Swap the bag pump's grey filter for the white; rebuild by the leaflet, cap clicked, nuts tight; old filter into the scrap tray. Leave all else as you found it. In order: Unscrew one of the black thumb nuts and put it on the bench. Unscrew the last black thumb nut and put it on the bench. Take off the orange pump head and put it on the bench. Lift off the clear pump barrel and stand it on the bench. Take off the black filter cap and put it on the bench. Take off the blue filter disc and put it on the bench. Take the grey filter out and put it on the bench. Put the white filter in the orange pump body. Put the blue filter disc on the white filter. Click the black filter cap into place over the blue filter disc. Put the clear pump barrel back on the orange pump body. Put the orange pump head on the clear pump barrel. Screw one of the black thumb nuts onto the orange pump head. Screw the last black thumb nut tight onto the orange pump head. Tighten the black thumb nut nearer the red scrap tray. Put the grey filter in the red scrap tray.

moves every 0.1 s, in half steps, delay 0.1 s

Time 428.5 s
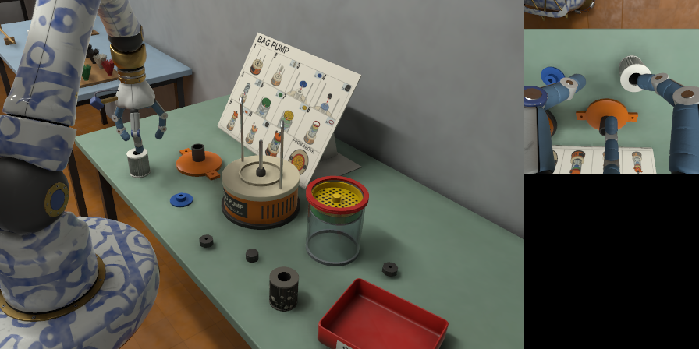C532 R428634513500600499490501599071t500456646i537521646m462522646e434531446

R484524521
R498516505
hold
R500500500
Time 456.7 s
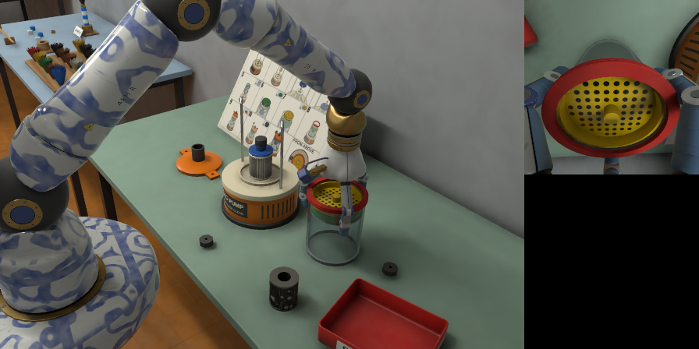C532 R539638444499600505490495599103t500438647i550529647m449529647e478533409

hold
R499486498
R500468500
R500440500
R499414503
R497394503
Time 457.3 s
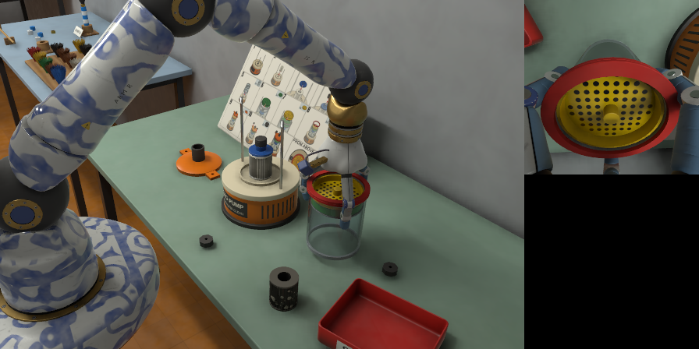C532 R539629444500600505490495599103t500438647i550529647m449529647e474529408

R496380506
R493378509
R490378512
R485378516
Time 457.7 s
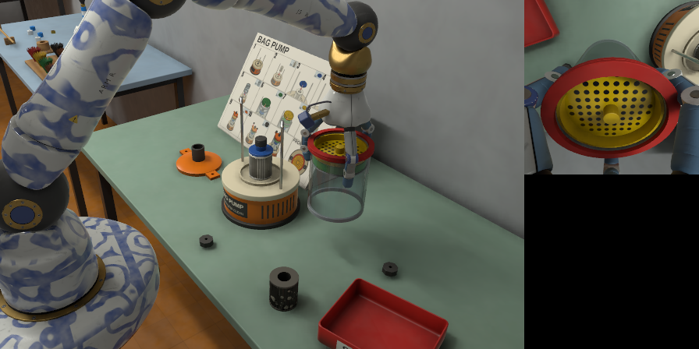C532 R538605445500600505490495599103t500438647i550529647m449529647e467524406

R481382522
R472386532
R462392542i480488498
R448406556
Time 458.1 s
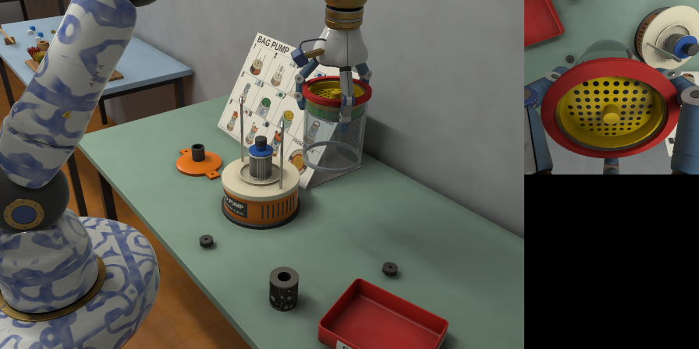C532 R533581450500600505490495599103t500438647i550529647m449529647e462521407

R438426568
R427452579
R421472585
R419484586
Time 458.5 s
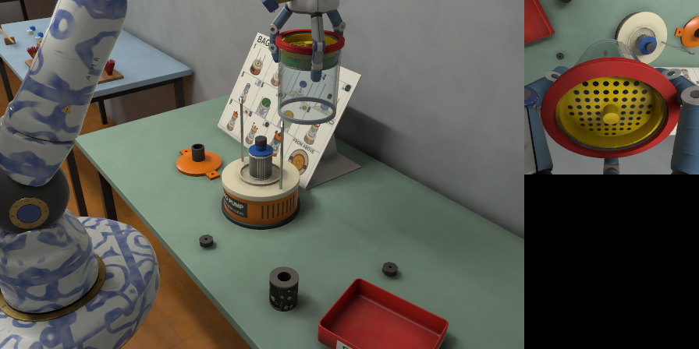C532 R519567464500600505490495599103t500438647i550529647m449529647e456520412

R424490582
R439510564
R457530544
R478536521
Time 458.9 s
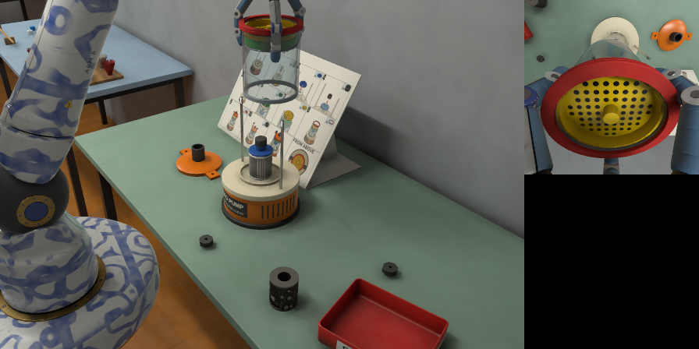C532 R504568480500600504490496599103t500438647i550529647m449529647e452519416

R492530507
R498516501
R500504500
hold
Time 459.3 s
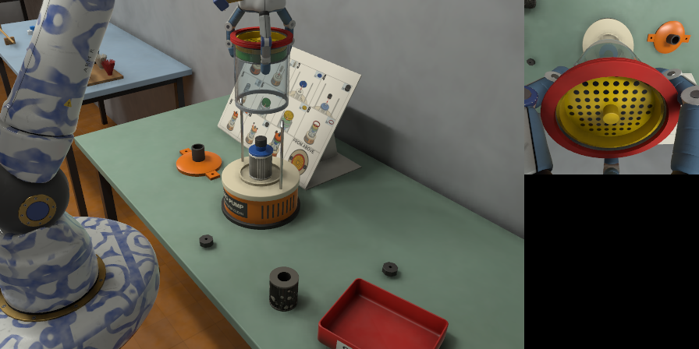C532 R502573482500600505489495599103t500438647i550529647m449529647e452519416

hold
R499510498
R499528498
R497554499
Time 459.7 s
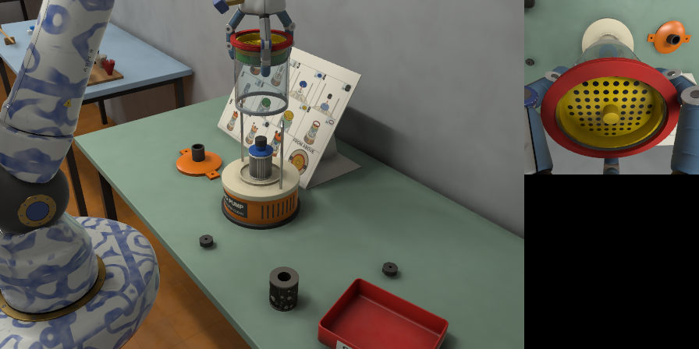C532 R502576482499600505489495599103t500438647i550529647m449529647e451519416

R497578499i481487499
R497598499
R499608498
R499604496
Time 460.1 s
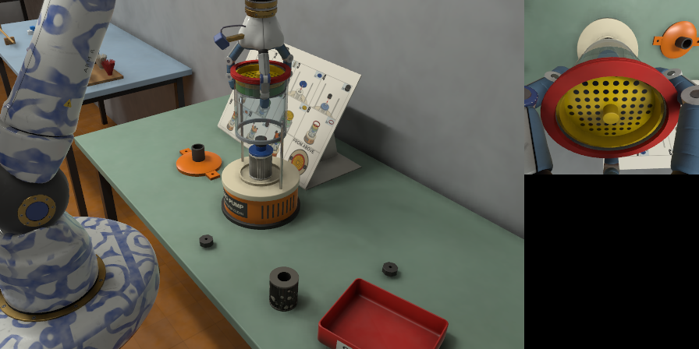C532 R502596482499600505489495599103t500438647i551529647m449529647e453519417

R499590496
R497564499
R498538501
R499514498
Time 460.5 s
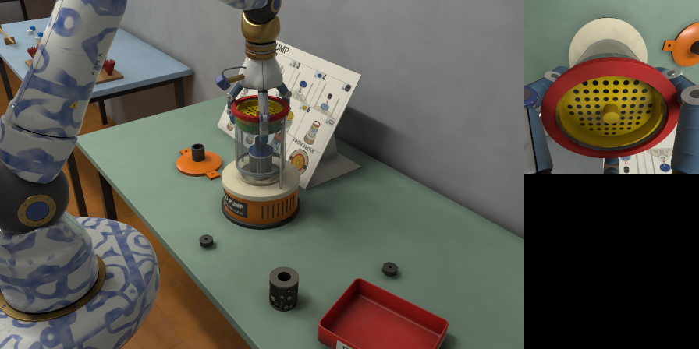C532 R502611482499600505489495599103t500438647i551528647m449529647e455521419

hold
R500498500
hold
hold
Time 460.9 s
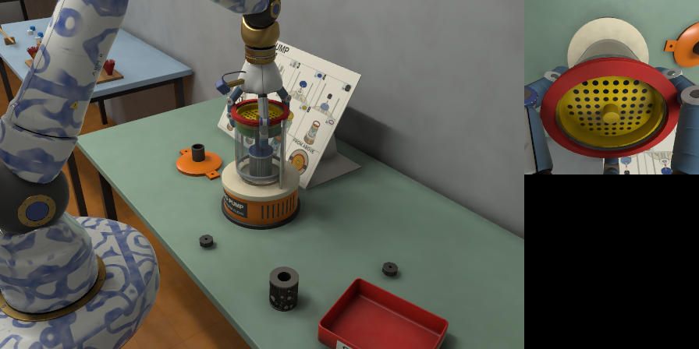C532 R502612482500600505490495599103t500438647i551528647m449529647e456521419

hold
R500506500
R503514501
R503516501
R500512500i480489498
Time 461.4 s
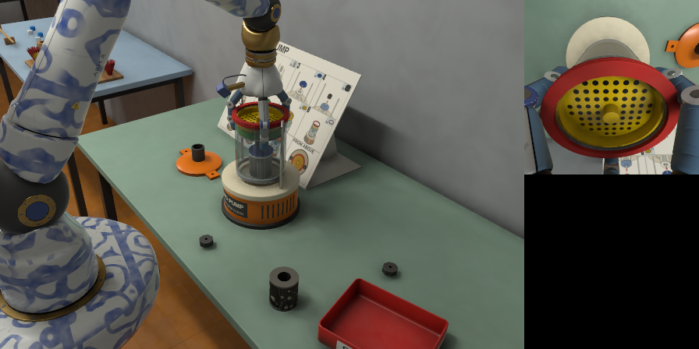C532 R502615482499600505490495599103t500438647i551528647m449529647e456522419

R497510499
R500508500
hold
R500500500
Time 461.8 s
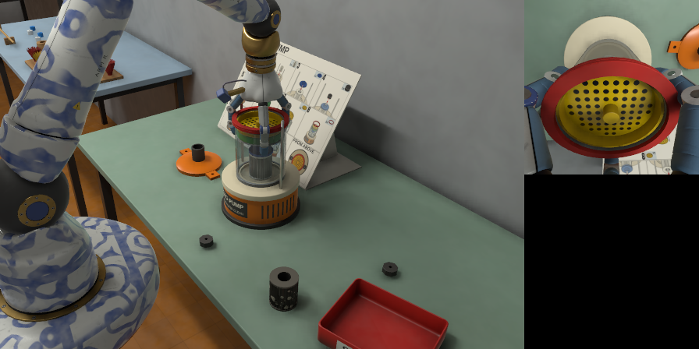C532 R502617482500600505489495599106t500437646i552529647m448530647e457523420

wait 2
Rt500508500i490494500m510493500
Rt500499500i500500501m500500501
Ri501500500m499501500
Rt500499500i501501500m499501500
Rt500498500i501501500m499501500
R500496500t500497500i502501500m498501500
R500486500t500493500i508505500m493504500
R500470500t500490500i512507500m488507500
R500442500t500493500i510506500m491506500
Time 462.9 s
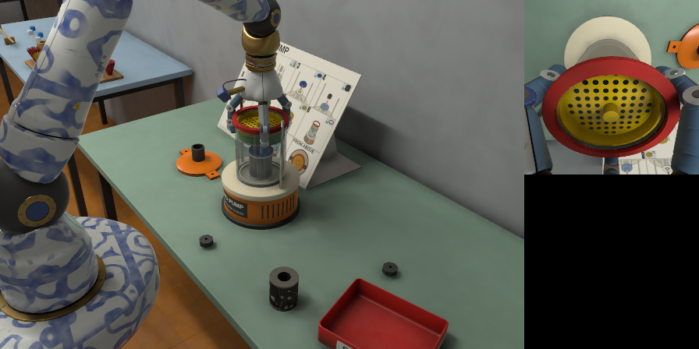C532 R502615482500600505490495599118t500431647i557533647m443533647e456522419

R500416500t500505500i497498499m503499499
R501404502498500501500t500519500i490495500m509495500
R496410506t500517500i490495500m509495500
R483442522t500509500i490495500m510494500
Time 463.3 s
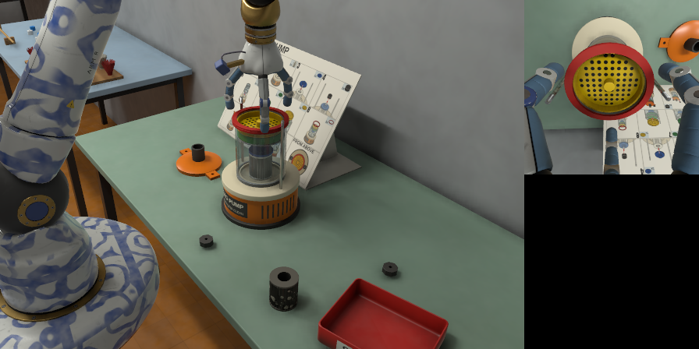C532 R502597482500600505490495599112t500438647i556532647m443533647e453519417

R466478541497500499500t500501500i490494500m510494500
R449512562496500500500t500501500i490494500m510494500
R433532579t500503500i490494500m510494500
R426542586t500507500i490494500m510494500
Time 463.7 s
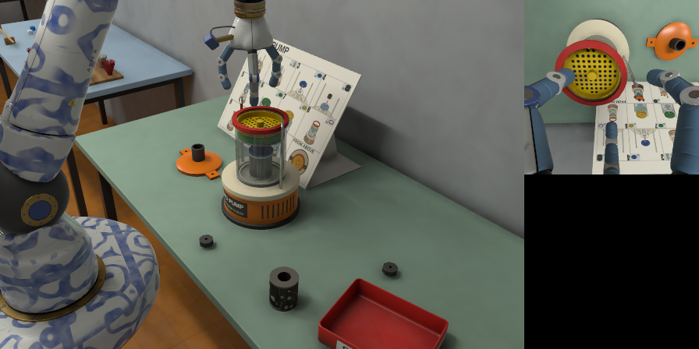C532 R494594492500600502490498599092t500443647i545526647m454526647e451522423

R424544587500500500500t500508500i490494500m510494500
R424546587500500500500t500508500i490494500m511494500
R426550586500500500500t500509500i496497500m505498500
R430562580500500500500t500512500i495497500m505497500
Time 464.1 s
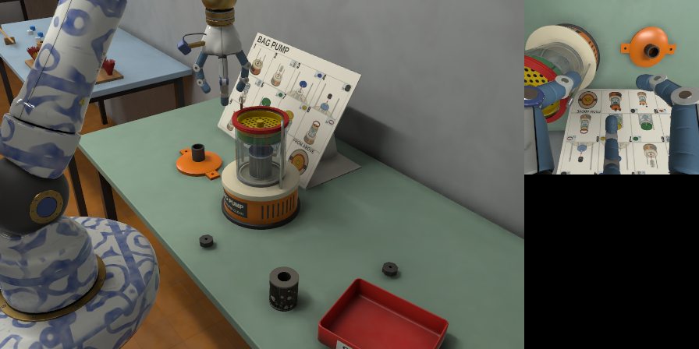C532 R478604510500600501490499599068t500453647i534520647m466520647e450528436

R438576573500500500500t500505500i498499500m502499500
R448592560500500500500t500503499i491495498m509495498
R459604545500500500500t500503500i499499500m501499500
R474604527t500505499i496498499m504498499
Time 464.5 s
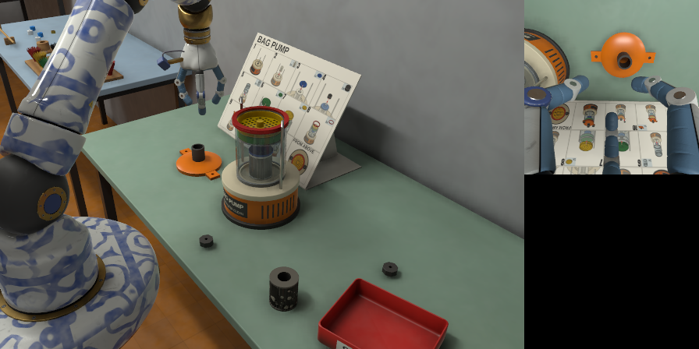C532 R465621524500600500490500600054t500460646i528516646m472517646e448539449

R487596516t500511498i491495497m509494497
R494572507t500501500i501501500m499501500
R498546501t500499501i504502501m496502501
R501520497i507504502
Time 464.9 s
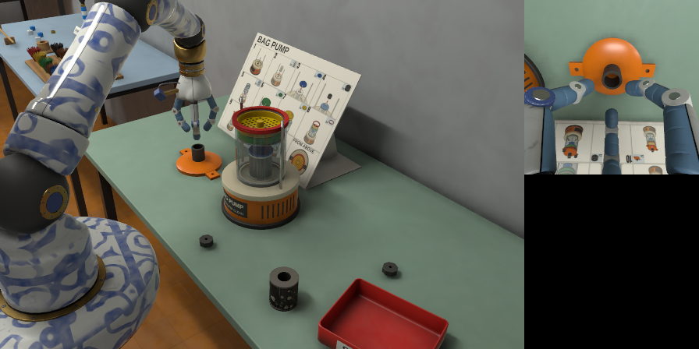C532 R462639527500600500490500600044t500467646i525514645m475514645e449546454

hold
hold
R500498500
R500500500
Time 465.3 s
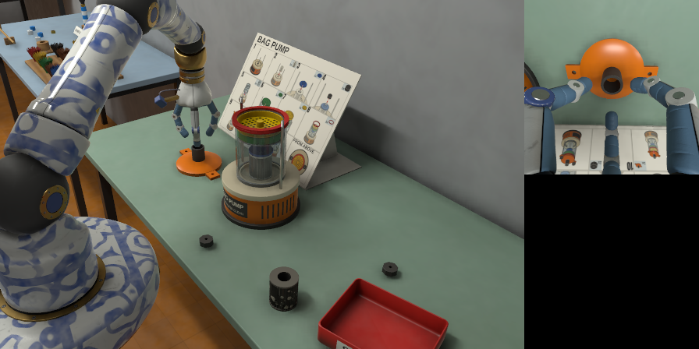C532 R462640527500600500490500600054t500465647i530517647m470517647e449545454

R500508500
R500520500
R500536500
R500544500t500503500i498499500m502499500
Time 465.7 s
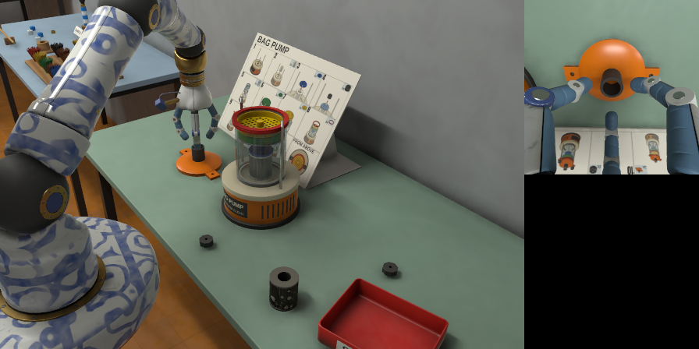C532 R462645527500600500490500600054t500465647i530517647m470517647e449547455

R499540498t500505500i496497500m504498500
R499526498t500505500
R500512500t500505500i496497500m504498500
Rt500505500i496498500m504498500
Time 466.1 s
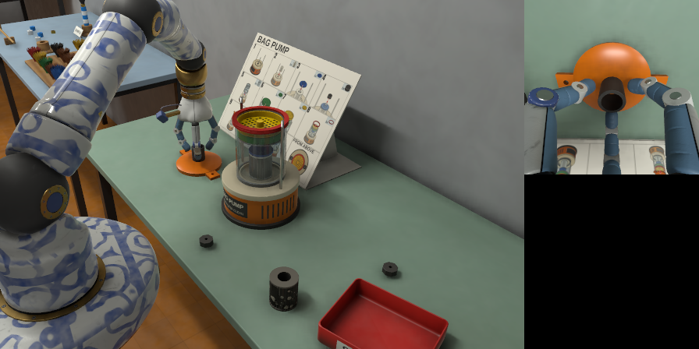C532 R462651527500600500490500600044t500470647i526515647m474515647e450550457

Rt500505500i496498500m504498500
Rt500505500i496498500m504497500
Rt500505500i496498500m504497500
Rt500505500i496498500m504497500
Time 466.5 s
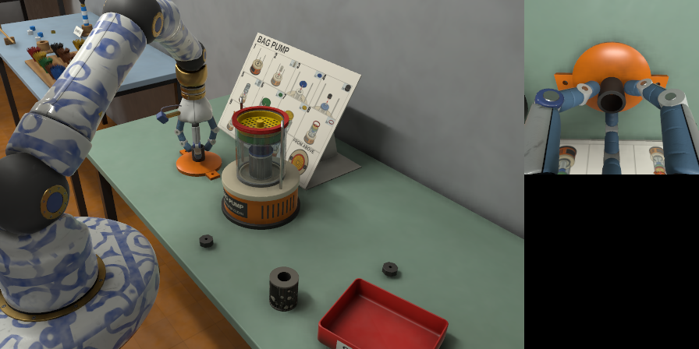C532 R462651527500600500490500600033t500476647i522512647m478512647e450550457

Rt500501500i496498500m504498500
Rt500503499i497498499m503498499
Rt500508497i491495496m509495496
Rt500513494i485491492m515492492
R500498500t500514493i483491491m517491491
R500486500t500513494m516491492
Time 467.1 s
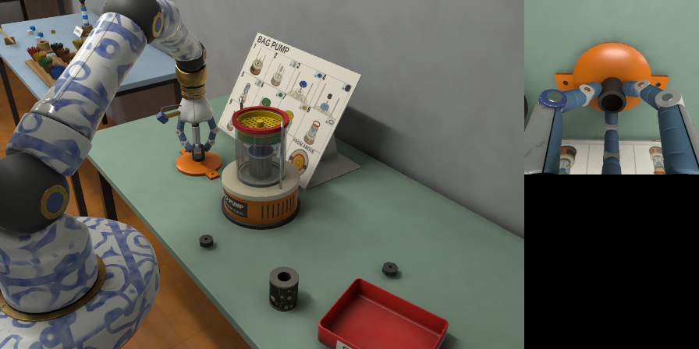C532 R462651527500600500490500600029t500478646i520511646m480511646e450550457

R500468500
R500440500i484490492
R500414500
R501390497
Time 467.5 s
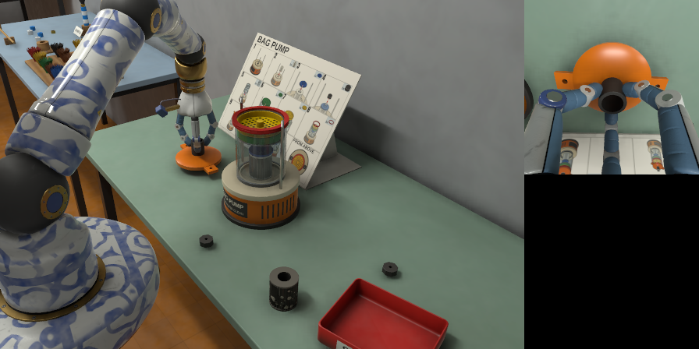C532 R462642527500600500490500600028t500479646i519512646m480511646e449545454

R503380497
R507376495
R509378490
R516378481
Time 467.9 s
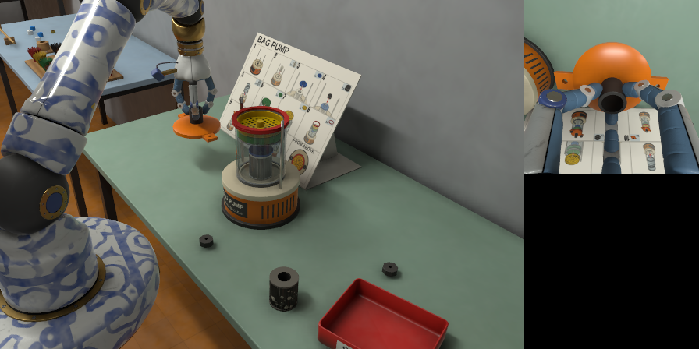C532 R463617526500600501490499599028t500479646i519512646m480511646e447537448

R525382471
R536390459
R547402448
R560422432
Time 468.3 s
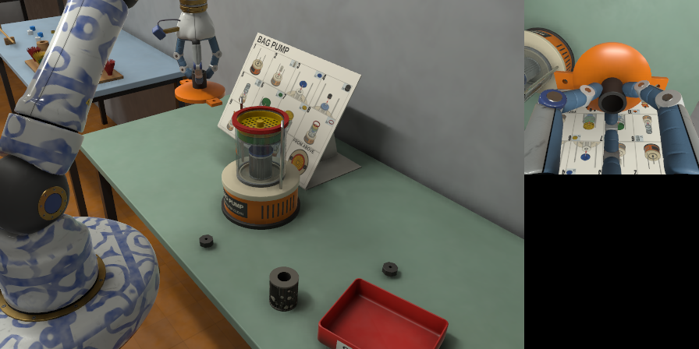C532 R469593519500600501490499599028t500479646i519512646m480511646e447530440

R570444420
R577468409
R580486406
R582496405
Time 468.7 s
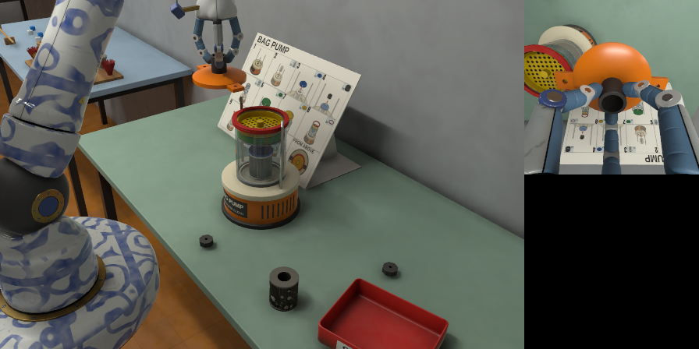C532 R484583503500600501490499599028t500479646i519512646m480511646e450523427

R581498408i485489492m517492492
R568502421
R554506435497498499500
R534514459
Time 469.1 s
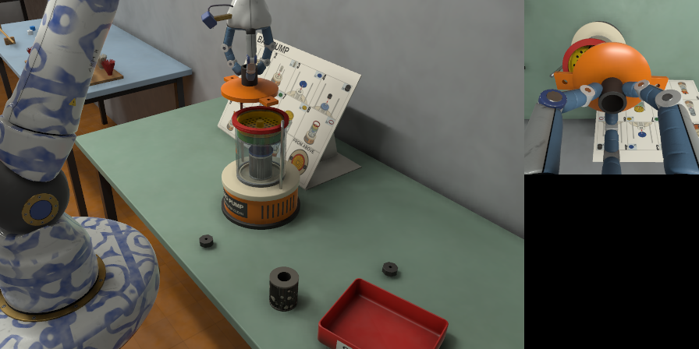C532 R499584485500600501490499599028t500479646i520511646m481511646e452520418

R516520481
R504516494
hold
hold
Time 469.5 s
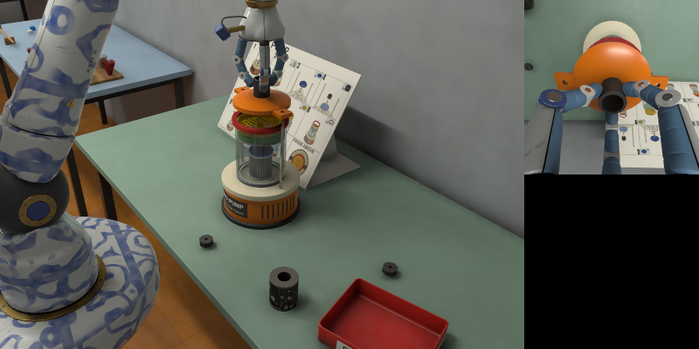C532 R503587481500600500489500599028t500479646i520511646m481511646e453520418

hold
hold
R497502499500496500500
R497504499500492500500
R497504499
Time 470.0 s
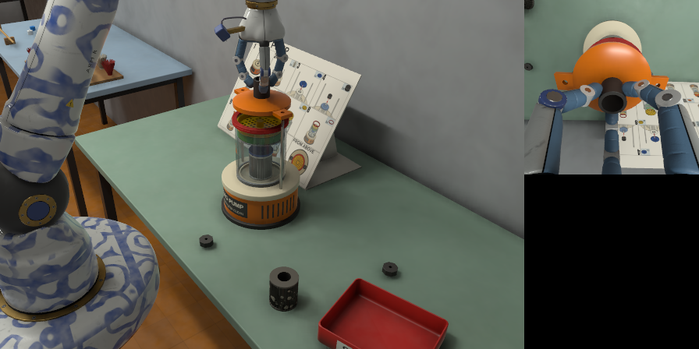C532 R502588481500600500487500599028t500479646i520511646m481511646e452520417

hold
Ri484490492
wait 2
R502500499
hold
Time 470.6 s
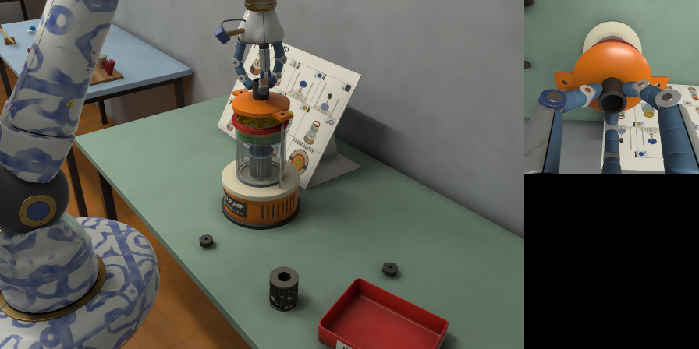C532 R502588481500600500485500599028t500479646i520511646m481511646e452520417

R502502499
R500502500
R500506500
R500508500
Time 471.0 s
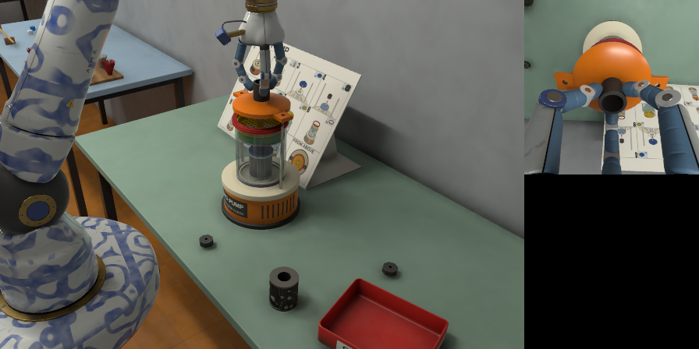C532 R502589481500600500485500599028t500479646i520511646m481511646e453520417

R500508500t500511495i484491491
R500508500
R500510500
R499510498
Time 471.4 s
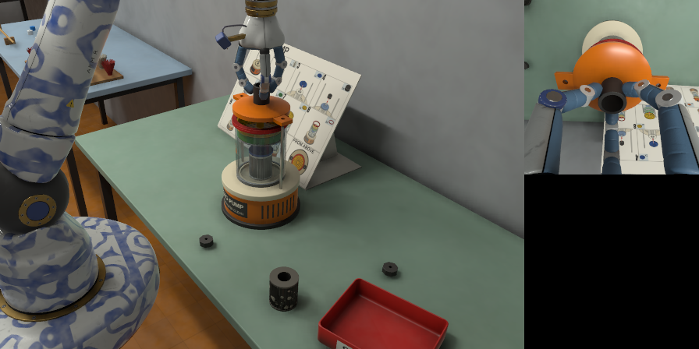C532 R503591481500600500485500599028t500479646i520511646m481511646e453520418

R499510498
R500508500
R500508500
R500508500
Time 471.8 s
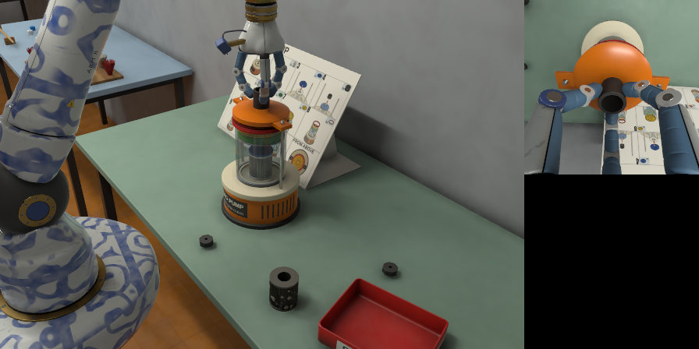C532 R503593481500600500485500599028t500479646i520511646m481511646e453520418

R500510500
R500510500
hold
hold
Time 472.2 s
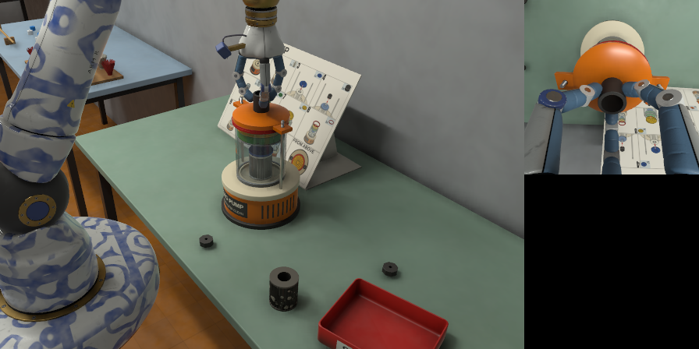C532 R502595481500600500485500599029t500478646i520511646m480511646e453520418

Rt500509497i488493495m512493494
R500500500t500503499i496498498m504498498
Rt500499500i501500500m499500500
R500498500t500499500i501501500m499501500
R500488500t500498500i501501500m499501500
R500472500t500498500i502501500m498501500
R501448497t500494500i505503500m495503500
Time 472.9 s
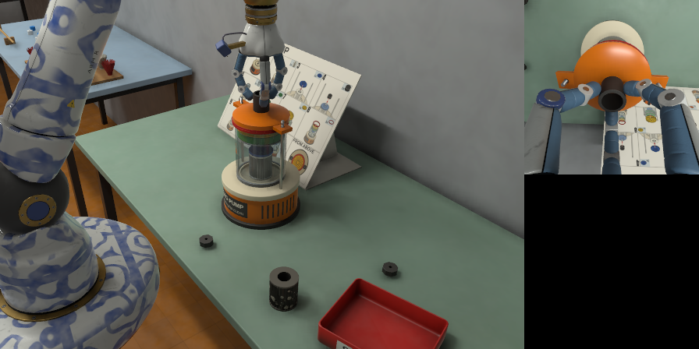C532 R503592481500600500486500599034t500476647i522513646m479512646e453520418

R506434493t500497500i502501500m498501500
R522454479m499501500
R540488464
R562520444
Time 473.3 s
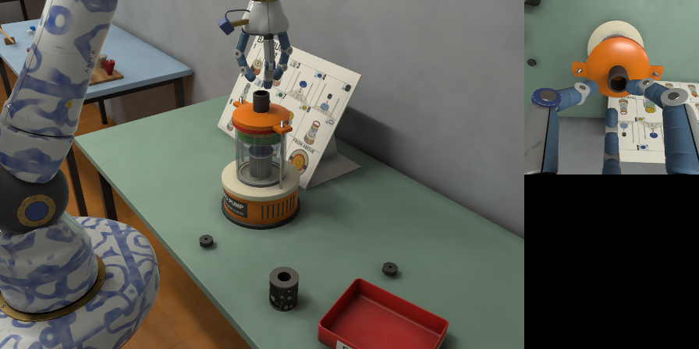C532 R507584477500600500485500599040t500472647i524514646m476514646e453519416

R574540431500502500500
R580550423
R584552421t500499500
R584552421500502500500
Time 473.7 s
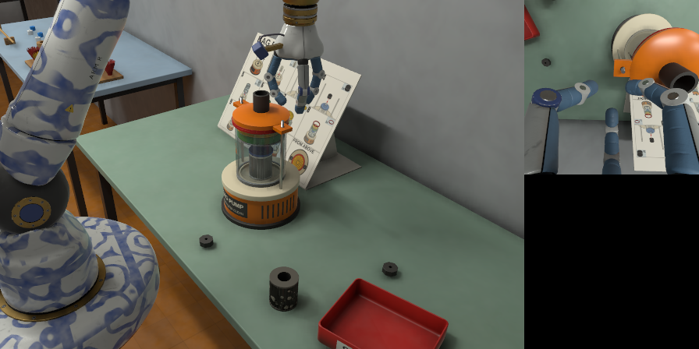C532 R524593462500600500486500599040t500472647i524514646m476514646e461522412

R584554421
R584552421499502498500
R584552421499502498500
R582554422499502498500
